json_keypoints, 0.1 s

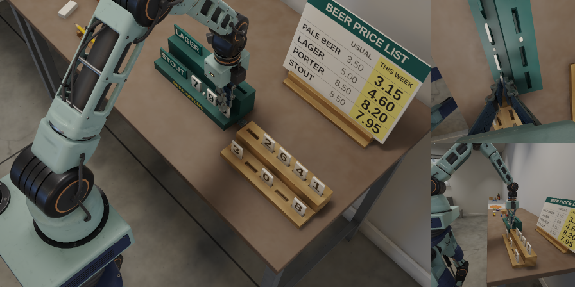R 518 68 75, 0 0 -100, 100 -1 0, 5. Base. Camera -56 -502 1145, 37 39 -84, 74 -67 1
{"arm": {"points": [517.7, 68.0, 194.7, 505.6, 68.1, 74.7, 530.5, 68.0, 74.7]}, "base": [0.0, 0.0, 0.000]}

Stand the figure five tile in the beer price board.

{"arm": {"points": [517.8, 66.9, 193.7, 500.6, 67.2, 73.7, 535.5, 66.9, 73.7]}}
